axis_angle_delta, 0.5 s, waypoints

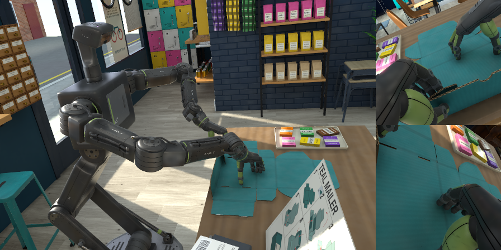R 605 -38 836, 1 1 -100, 51 86 2, 85, tips 11 -5 124, 21 95 126, 4 96 125, -12 96 122, -28 95 107. L 488 90 877, 16 -34 -93, -98 2 -18, 13, tips 16 -35 123, 21 -63 124, 4 -63 124, -12 -62 122, -28 -64 110. Base. Camera 662 -1068 1523, -24 89 -40, 97 21 -12

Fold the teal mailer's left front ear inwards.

right position: -0.4 -0.4 -1.8; rotation: -0.03 0.98 -0.17 0.8; gripper: 8.2; thumb: 0.4 0.4 0.1; index: 0.0 0.0 0.0; middle: 0.0 0.1 0.0; ring: 0.0 0.0 0.0; little: -0.1 0.1 -0.1
left position: 0.2 0.2 0.0; rotation: 0.52 0.72 0.47 0.1; gripper: 4.2; thumb: -0.1 1.6 0.2; index: 0.0 -1.4 0.1; middle: 0.0 -1.1 0.1; ring: 0.0 -1.3 0.0; little: 0.0 -1.2 0.0
base: 0.0 0.0 0.0
